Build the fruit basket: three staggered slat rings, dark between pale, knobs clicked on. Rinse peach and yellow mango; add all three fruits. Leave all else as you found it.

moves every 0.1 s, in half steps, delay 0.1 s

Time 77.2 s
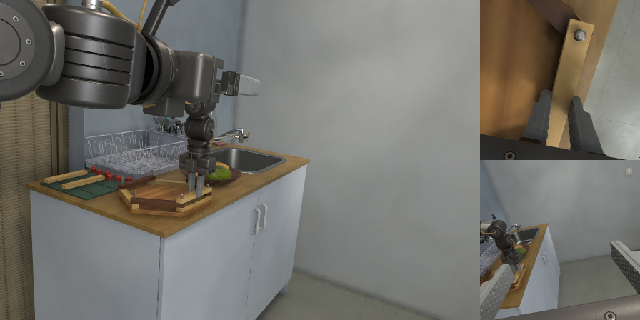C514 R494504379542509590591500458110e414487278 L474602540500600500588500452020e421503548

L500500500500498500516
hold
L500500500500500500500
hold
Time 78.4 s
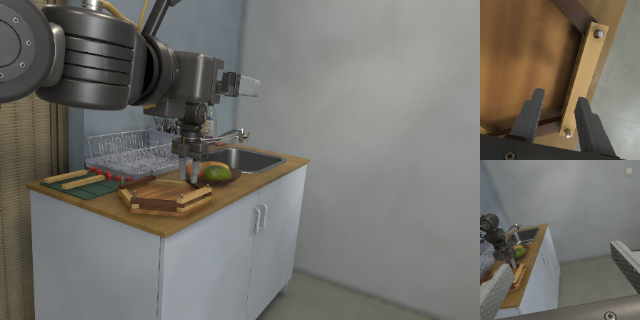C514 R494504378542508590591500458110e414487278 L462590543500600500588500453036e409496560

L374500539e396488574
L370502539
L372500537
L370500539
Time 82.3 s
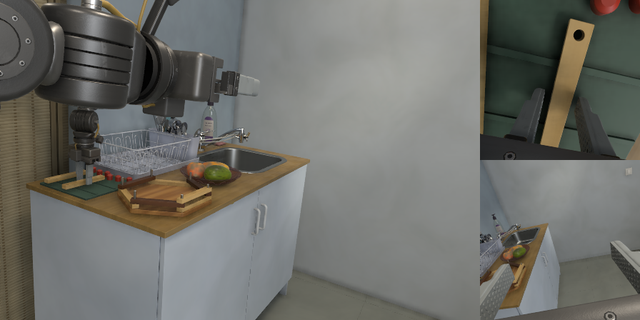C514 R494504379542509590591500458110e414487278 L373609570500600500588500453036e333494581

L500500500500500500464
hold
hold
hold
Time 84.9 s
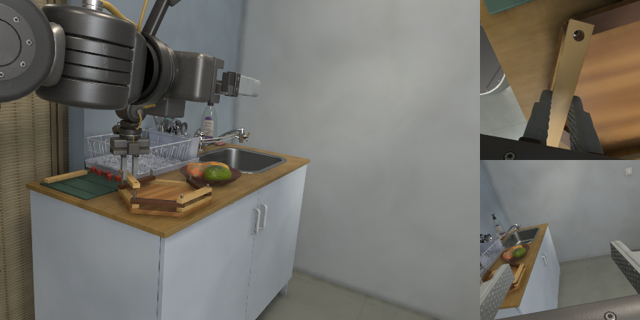C514 R494504379542509590591500458110e414487278 L421593538500600500585500552020e382498576

hold
hold
L500504500
L500510500
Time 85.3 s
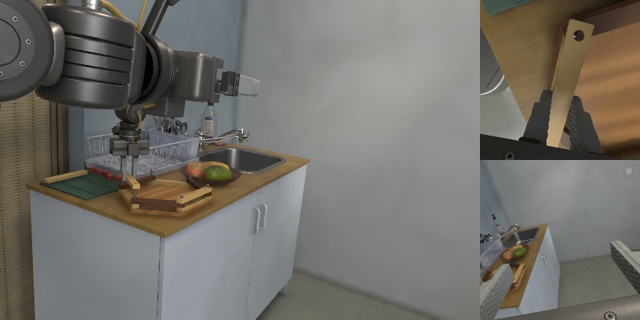C514 R494504379542509590591500458110e414487278 L421593538500600500585500552020e382498576

L500518500
L500524500
L500530500
L500532500
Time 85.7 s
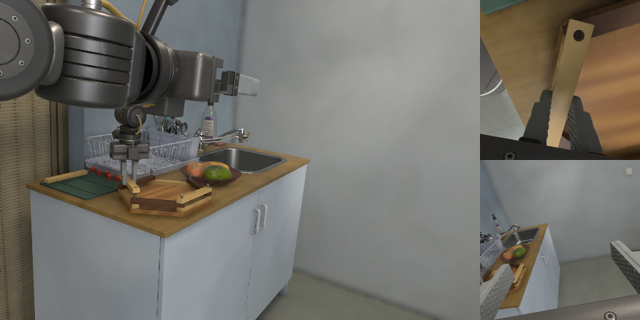C514 R494504379542509590591500458110e414487278 L421598538500600500585500552020e383500576

L500526500
L500518500
hold
hold
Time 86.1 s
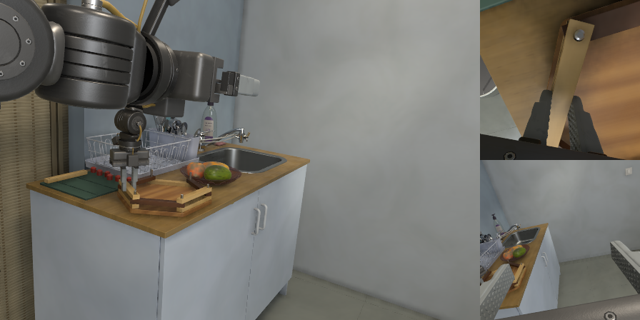C514 R494504379542509590591500458110e414487278 L421602538500600500585500552020e383502575

hold
L500500500500500500516
hold
hold
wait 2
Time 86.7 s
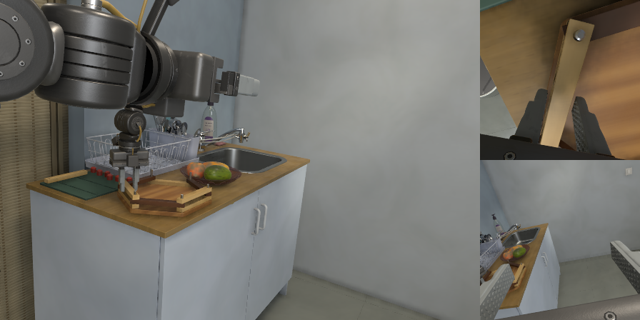C514 R494504379542509590591500458110e414487278 L421602538500600500585500552036e383502575

hold
L500498500
L500488500
L498474500
L492454504500502500500
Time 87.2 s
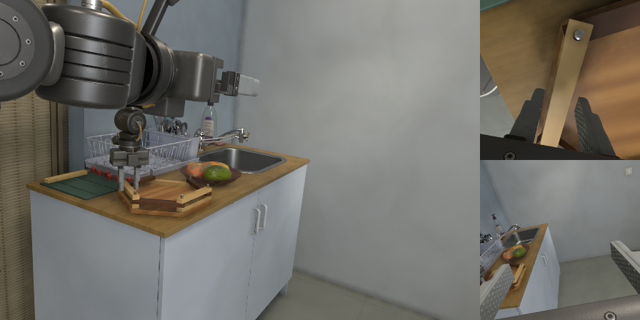C514 R494504379542509590591500458110e414487278 L421599538500600500585500552036e383501575

L479442513500508500500
L452450531500520500500
L425470548500534500500
L400488563500544500500
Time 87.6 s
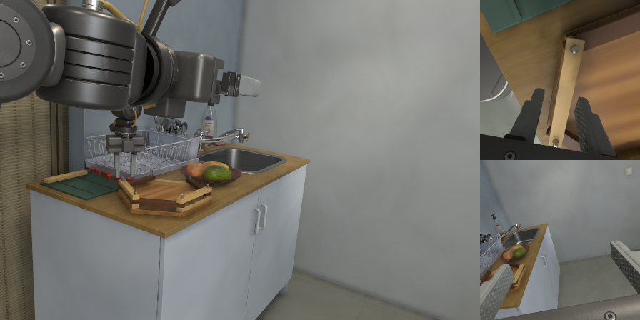C514 R494504378542509590591500458110e414487278 L415591542500600500590500544036e376497578

L390496570500548500500
L384500572500550502500
L384500572500550502500
L386500570500550500500e354480488
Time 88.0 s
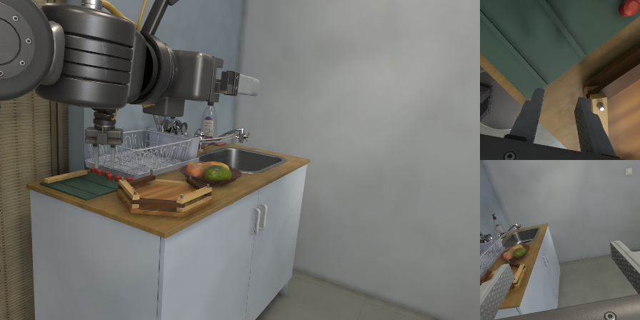C514 R494504379542509590591500458110e414487278 L390590558500600500600500508036e343493582

L386500572500552500500e355482478
L386500572500552500500e363482470
L388502570500550500500e380482465
L396510564502546500500
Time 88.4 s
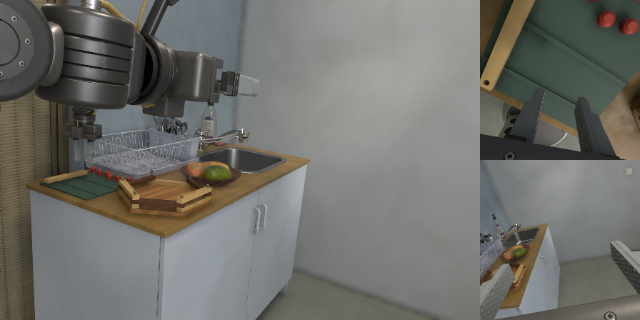C514 R494504379542509590591500458110e414487278 L368590572500600499597500474036e316489577

L415522553502538500500
L438538539500528500500
L460546528500520500500
L479544515
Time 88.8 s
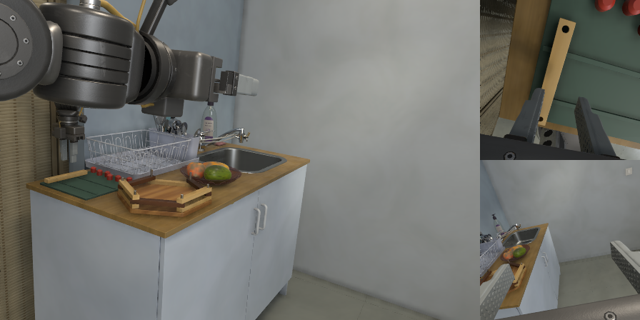C514 R494504378542509590591500458110e414487278 L354596580500600500589500454036e307488573

L492532506e506514504
L498518500
hold
hold
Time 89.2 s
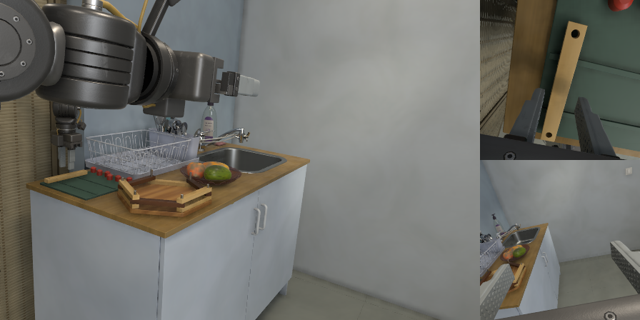C514 R494504379542509590591500458110e414487278 L353601581500600500588500453036e308489574

hold
hold
L500508500
L500518500
L500530500
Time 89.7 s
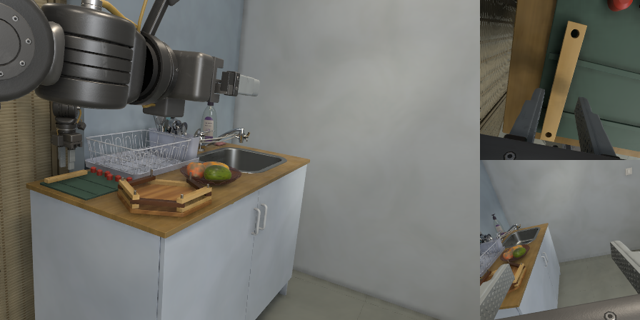C514 R494504379542509590591500458110e414487278 L353601581500600500588500453036e309490574

L502538502
L500536500
L500526500
hold
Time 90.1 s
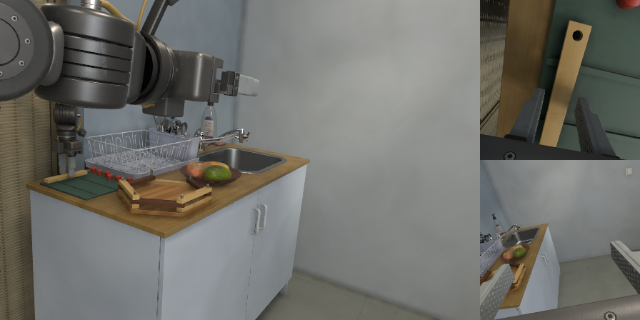C514 R494504379542509590591500458110e414487278 L353609581500600500588500453036e314492576

hold
hold
L500500500
hold
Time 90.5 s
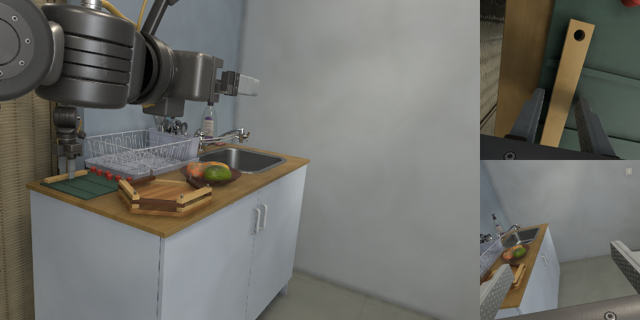C514 R494504379542509590591500458110e414487278 L353609581500600500588500453036e314492576

L500500500500502500464
L500500500
L500500500500500500500
hold
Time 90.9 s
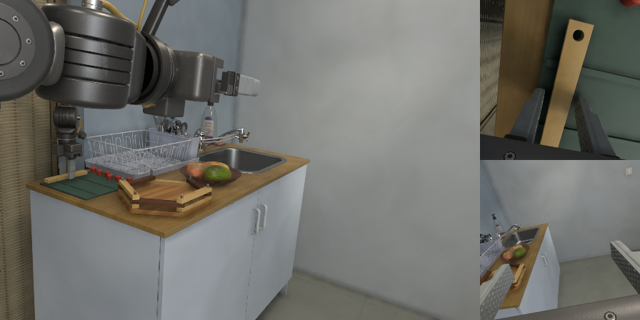C514 R494504379542509590591500458110e414487278 L353610581500600500588500452029e314492576

hold
hold
L500494500
L500482500
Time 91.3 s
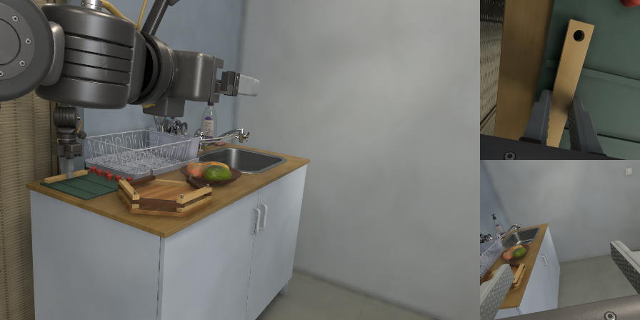C514 R494504379542509590591500458110e414487278 L353609581500600500588500453020e314492576

L500462500
L500438498e459486484
L498418498
L500408498
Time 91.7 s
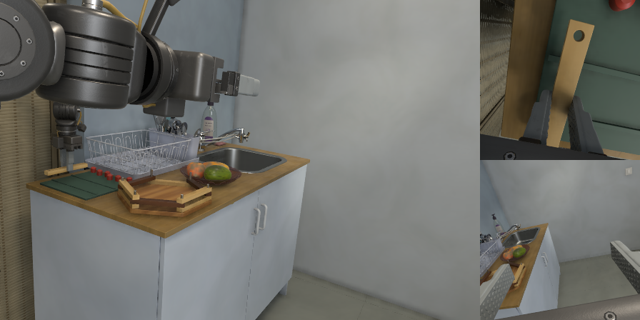C514 R494504379542509590591500458110e414487278 L353600581500600500588500453020e310490574

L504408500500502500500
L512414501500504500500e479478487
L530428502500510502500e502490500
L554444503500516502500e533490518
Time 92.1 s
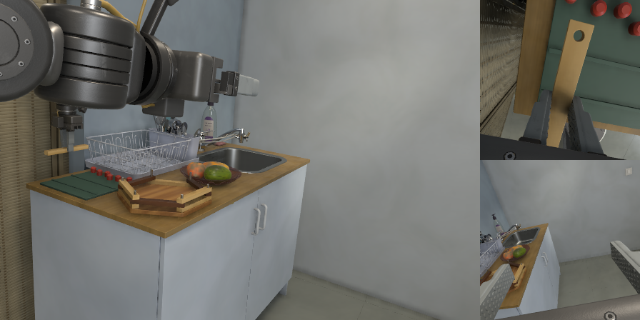C514 R494504379542509590591500458110e414487278 L354583581501600501587500451020e302484570

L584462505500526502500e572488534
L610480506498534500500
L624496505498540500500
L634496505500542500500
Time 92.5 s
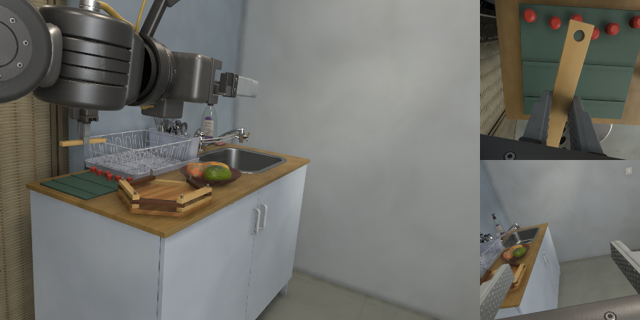C514 R494504379542509590591500458110e414487278 L371576582500600500576500436020e314483576

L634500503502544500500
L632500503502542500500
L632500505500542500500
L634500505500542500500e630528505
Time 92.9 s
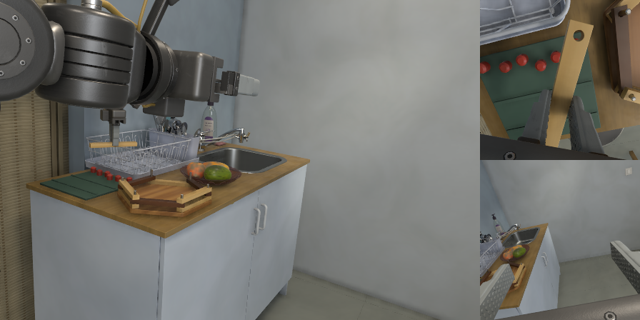C514 R494504379542509590591500458110e414487278 L401576583500600500551500414020e344492582

L636500506500544500500e629520493
L634500505502544498500e631506487
L630504505502542498500e631496479
L620506505502538498500e622482471
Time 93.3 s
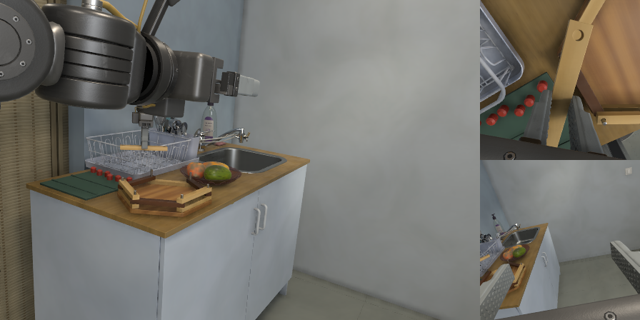C514 R494504379542509590591500458110e414487278 L424577584500600499527499404020e364494581

L602518506502532500500e612482464
L580534506502526498500e590492467
L554552507502518498500e568510474
L530564506502510498500
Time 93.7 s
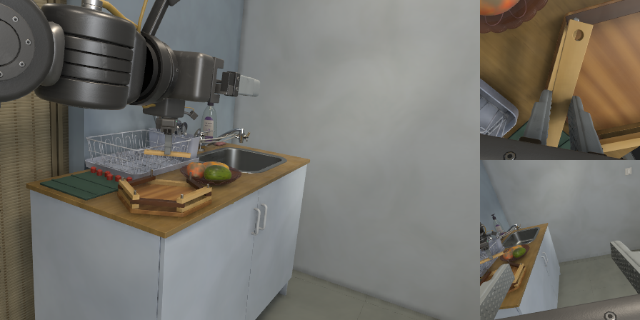C514 R494504378542509590591500458110e414486278 L444581585500600500506500400020e386492575

L512562503
L502546502
L498528502
L498512500
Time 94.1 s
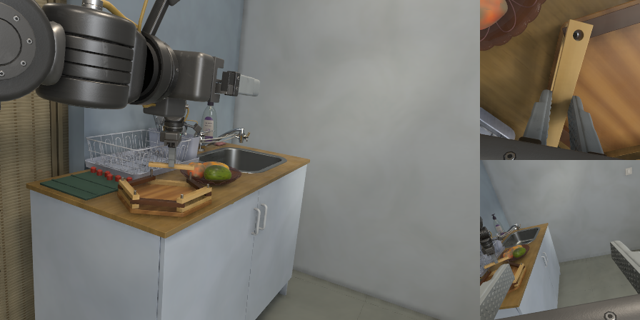C514 R494504379542509590591500458110e414487278 L447592585500600500503500400020e393497571

hold
hold
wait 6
L498502502
L498508502
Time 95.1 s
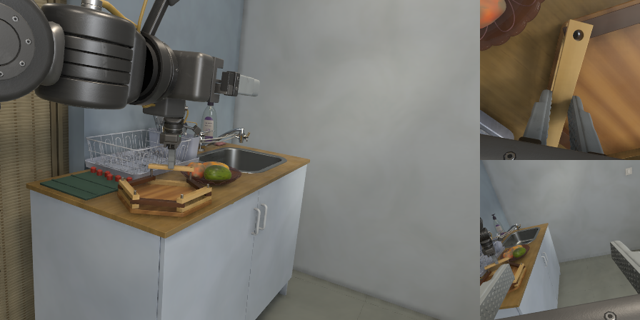C514 R494504379542509590591500458110e414487278 L446593585500600500503500400020e393497571

L498516500
L500524498
L502530498
L500532500
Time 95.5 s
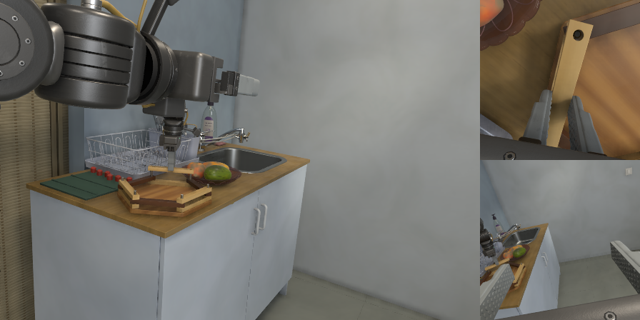C514 R494504379542509590591500458110e414487278 L446596585500600500503500400020e394500570

L500524502
L500516500
L500506500
hold
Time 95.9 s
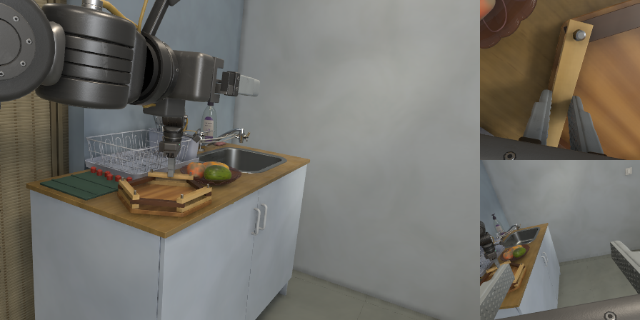C514 R494504379542509590591500458110e414487278 L446600585500600500503500400020e395502570

hold
hold
L500500500
hold
hold
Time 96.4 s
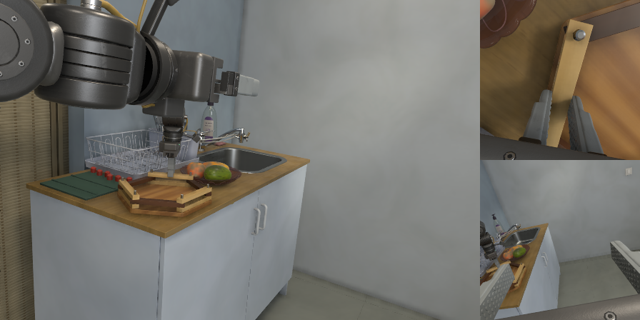C514 R494504379542509590591500458110e414487278 L446600585500600500503500400020e394502570

hold
L500502500500500500513
hold
hold
L502500502
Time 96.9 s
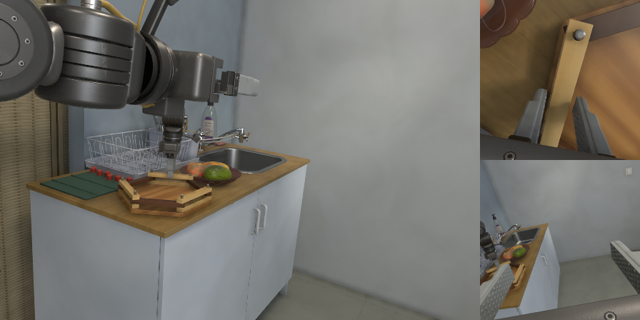C514 R494504379542509590591500458110e414487278 L446601585500600500503500400033e395502570

L502494500
L500486500
L498470498
L498446500
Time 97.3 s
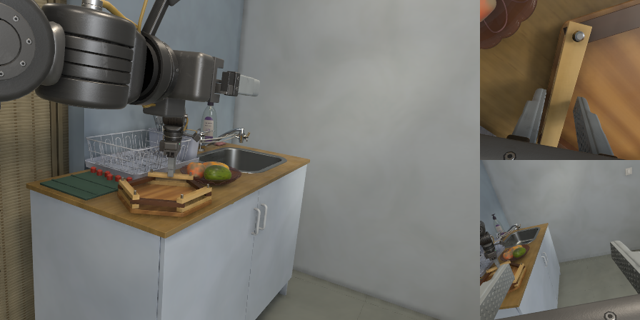C514 R494504379542509590591500458110e414487278 L446598585500600500503500400033e394500570

L494428500500502500500
L478426503498504500500
L458438504498508500500
L430454506500514502500
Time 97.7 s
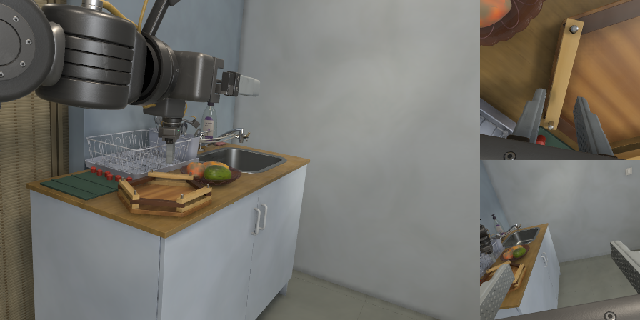C514 R494504379542509590591500458110e414487278 L444586585501600500501500400033e390495573

L407472509500518502500
L387488512500522500500
L375496513498524500500
L369500513500526500500
